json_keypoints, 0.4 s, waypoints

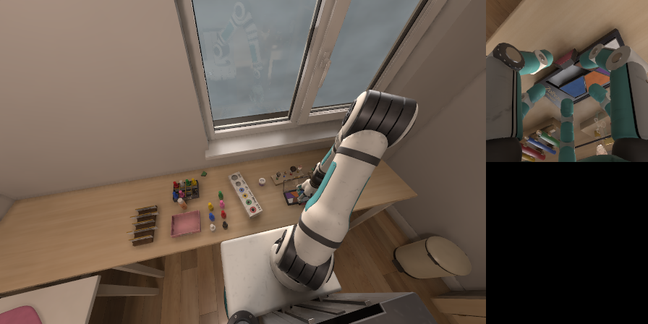R 349 -266 81, 0 0 -100, 100 -3 0, 60, tips 0 -40 147, 36 -12 147, 22 30 147, -22 30 147, -36 -12 147. Base. Camera 16 169 908, 62 -14 -77, -21 -98 0
{"arm": {"points": [349.1, -266.6, 200.5, 309.4, -264.9, 80.4, 389.5, -267.4, 80.6], "thumb": [0.0, -39.7, 147.2], "index": [35.7, -11.6, 146.9], "middle": [22.3, 30.0, 146.9], "ring": [-21.6, 30.0, 147.1], "little": [-35.5, -11.7, 147.0]}, "base": [0.0, 0.0, 0.000]}

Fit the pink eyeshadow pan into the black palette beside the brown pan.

{"arm": {"points": [349.0, -266.6, 197.2, 310.3, -264.9, 77.1, 388.3, -267.3, 77.3], "thumb": [0.0, -37.3, 147.2], "index": [34.4, -11.2, 146.4], "middle": [21.4, 30.1, 147.0], "ring": [-21.7, 30.2, 146.1], "little": [-35.3, -11.3, 146.6]}}
